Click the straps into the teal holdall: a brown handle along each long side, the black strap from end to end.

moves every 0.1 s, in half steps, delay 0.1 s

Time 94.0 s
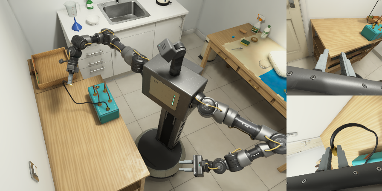C551 R380767491484565426477571567015e443732581 L559791354410542513514500599031e672726362

R547522588498460548500e589514555
R547530581499460549500e585516542
R546536576498462550500
R548542567497462552500
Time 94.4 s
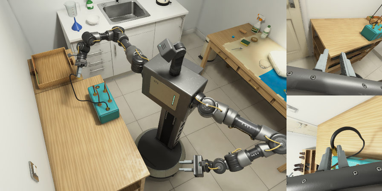C551 R389771507485559421440558555015e458735589 L559791354410542513514500599031e672726362

R550544561497464552500
R548550552498466550500
R547554544498466553500
R549562535498468550500e547518507
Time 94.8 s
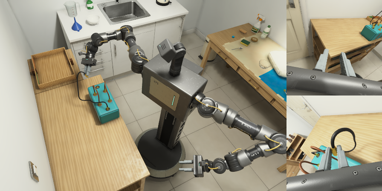C551 R400781521485552416411530534015e474736595 L559791354410542513514500599031e672726362

R548570530498474543500
R542580523498484526500
R537582514500494510500
R525574506
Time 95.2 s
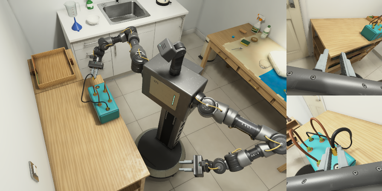C551 R410796527486546412401501516015e482740596 L559791354410542513514500599031e672725361

R513560502
R504548501
R502536501e496522495
R500524500
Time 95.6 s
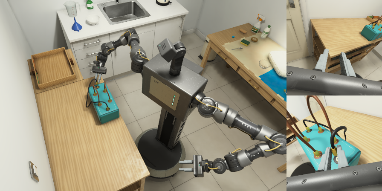C551 R413810528486546412401500515015e482744595 L559791354410542513514500599031e672725361

R500514500
R500506500
hold
R500500500
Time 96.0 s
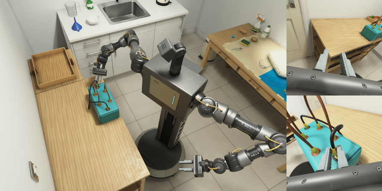C551 R413813528486546412401500515015e481747595 L559791354410542513514500599031e672725361

hold
hold
R498502499
R495506496
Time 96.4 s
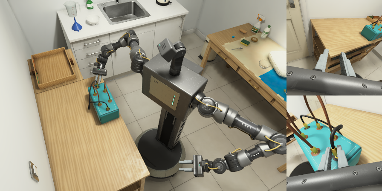C551 R413814528486546412401500515015e481747595 L559791354410542513514500599031e672725361

R495508496
R498506499
R500506500
R500508500
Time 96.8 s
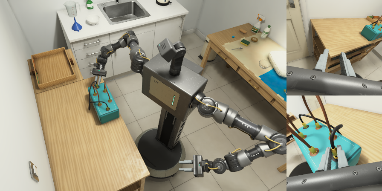C551 R413815528486546412401500515015e480748594 L559791354410542513514500599031e672725361

R500512500
R499514502503500500500
R499516502
R499518502504502498500
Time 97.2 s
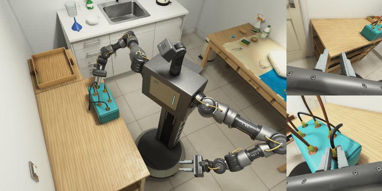C551 R413817528487546412401500515015e479749594 L559791354410542513514500599031e672725361

R498520503
R498522503504500498500
R498524503505500496500
R496526505
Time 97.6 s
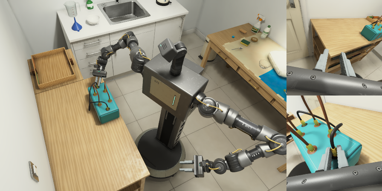C551 R413819528487546412401500515015e478750594 L559791354410542513514500599031e672725361

R496524505507502497500
hold
R498518503507502497500
R498510503504500498500
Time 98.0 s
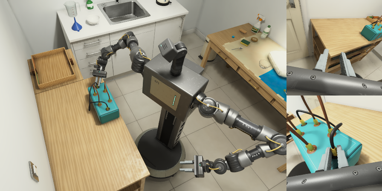C551 R413819528486546412401500515015e478750594 L560792354410542513514500599031e672725361

R499504502501500498500
R500500500500500500500
R500496500499500502500
hold
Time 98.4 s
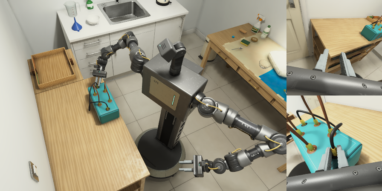C551 R413819528487546412401500515015e478750594 L559791354410542513514500599031e672726361

hold
R500500500500500500500
hold
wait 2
R500500500500500500515
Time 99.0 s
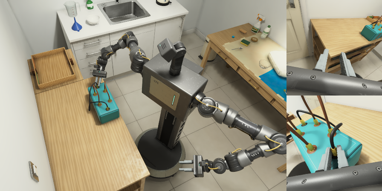C551 R413819528487546412401500515015e478749594 L559791354410542513514500599031e672725361

hold
hold
hold
R502498501
R504486515
